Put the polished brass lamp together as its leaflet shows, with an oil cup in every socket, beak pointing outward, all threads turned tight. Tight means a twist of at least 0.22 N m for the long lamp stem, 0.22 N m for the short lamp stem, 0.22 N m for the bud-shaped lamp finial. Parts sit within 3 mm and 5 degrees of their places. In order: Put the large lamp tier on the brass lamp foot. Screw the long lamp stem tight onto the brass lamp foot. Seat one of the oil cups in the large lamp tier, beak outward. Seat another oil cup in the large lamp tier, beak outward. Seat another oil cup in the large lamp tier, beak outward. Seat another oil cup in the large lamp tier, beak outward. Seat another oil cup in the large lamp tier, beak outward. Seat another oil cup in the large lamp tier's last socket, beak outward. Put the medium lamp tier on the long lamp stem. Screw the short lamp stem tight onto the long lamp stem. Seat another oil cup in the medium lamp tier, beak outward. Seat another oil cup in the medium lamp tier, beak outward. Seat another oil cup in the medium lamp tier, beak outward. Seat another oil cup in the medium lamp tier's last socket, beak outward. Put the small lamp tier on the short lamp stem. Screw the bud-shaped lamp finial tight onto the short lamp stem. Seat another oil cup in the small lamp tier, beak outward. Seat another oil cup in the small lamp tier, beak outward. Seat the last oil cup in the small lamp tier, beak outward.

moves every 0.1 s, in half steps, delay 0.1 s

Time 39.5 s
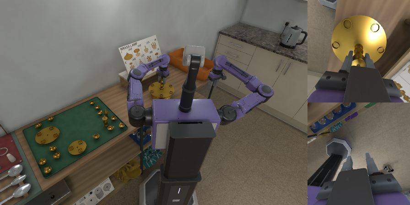C541 R617702525500600500588500547042e669664462 L525721560500600500422500563035e475663492

hold
hold
hold
L500498502500500500500
hold
hold
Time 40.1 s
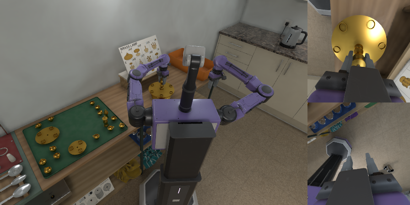C541 R617702525500600500588500547042e669664462 L525721560500600500432500574035e475664492

hold
L498498502500476500510
L498502504500450502500
L500504502500412500500
L500504500500384500500
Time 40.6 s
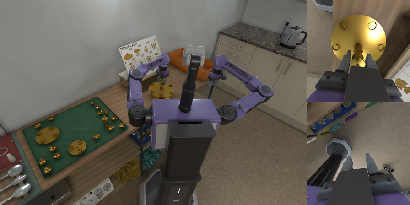C541 R617702525500600499588500547042e669664462 L525722561500600500418500558045e476662492

L500500498500366500500e510478495
L500500498500358500500
L500500500500356500500
L500500500500356500500
L500500500500356500500
